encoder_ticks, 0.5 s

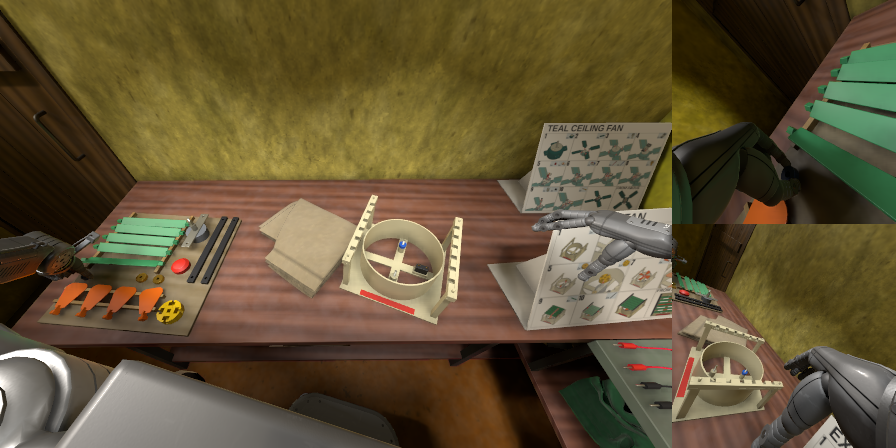R joints -11 85 17 116 115 -50 -24, 450 -300 1083, 11 28 -95, 71 65 27, 81, tips 13 -10 103, 18 89 104, 3 90 105, -11 90 102, -24 88 86. L joints 89 89 -139 60 68 -30 85, 275 782 830, 1 0 -100, -11 -99 0, 8, tips 13 -24 104, 13 -51 105, 6 -37 58, -8 -34 52, -18 -33 47. Torso joints 751. Base. Head 14 49. Camera 128 20 1418, 64 16 -75, 24 -97 0
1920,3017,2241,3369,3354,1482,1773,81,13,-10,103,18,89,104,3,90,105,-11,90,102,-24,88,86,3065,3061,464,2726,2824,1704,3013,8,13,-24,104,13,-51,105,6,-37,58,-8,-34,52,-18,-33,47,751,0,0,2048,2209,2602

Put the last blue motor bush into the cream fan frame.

1920,3017,2240,3368,3355,1483,1772,81,13,-10,103,18,89,104,3,90,105,-11,90,102,-24,88,86,3069,3227,696,2990,2636,1532,2959,0,14,-35,101,15,-40,102,6,-37,55,-8,-34,49,-18,-34,44,751,0,0,2048,2209,2602
